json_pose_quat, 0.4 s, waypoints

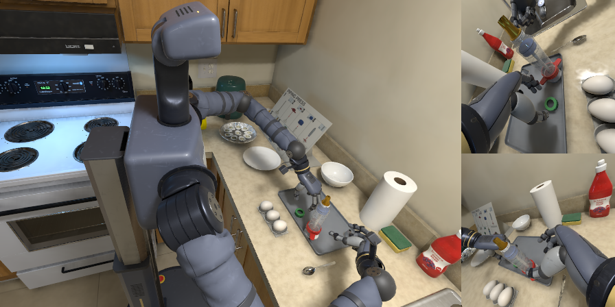R 563 -140 1070, -19 86 -47, 98 22 0, 46, tips 15 5 125, 15 88 126, 6 44 74, -10 41 66, -21 39 60. L 538 50 990, 0 0 -100, -57 82 0, 51, tips 15 -14 125, 24 -79 126, 6 -80 126, -10 -40 66, -21 -39 59. Base. Camera 50 -524 1719, 21 77 -61, 98 -20 9
{"right": {"position": [0.563, -0.140, 1.070], "rotation": [0.401, -0.537, -0.669, -0.321], "gripper": 0.046, "thumb": [0.015, 0.005, 0.125], "index": [0.015, 0.088, 0.126], "middle": [0.006, 0.044, 0.074], "ring": [-0.010, 0.041, 0.066], "little": [-0.021, 0.039, 0.060]}, "left": {"position": [0.538, 0.050, 0.990], "rotation": [0.000, -0.297, 0.955, -0.001], "gripper": 0.051, "thumb": [0.015, -0.014, 0.125], "index": [0.024, -0.079, 0.126], "middle": [0.006, -0.080, 0.126], "ring": [-0.010, -0.040, 0.066], "little": [-0.021, -0.039, 0.059]}, "base": [0.000, 0.000, 0.000]}

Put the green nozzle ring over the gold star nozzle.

{"left": {"position": [0.535, 0.052, 0.981], "rotation": [0.001, -0.297, 0.955, -0.001]}}
